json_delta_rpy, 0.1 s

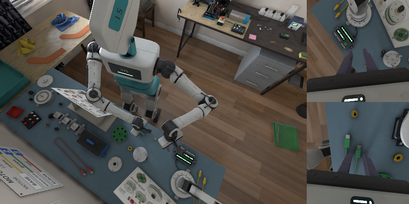R 384 160 16, 1 3 -100, 94 -33 0, 36. L 452 396 221, 17 20 -97, 76 -65 0, 36. Base. Camera 584 310 1100, -40 -12 -91, -31 95 1

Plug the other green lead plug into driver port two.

{"right": {"grip": 0.00}}
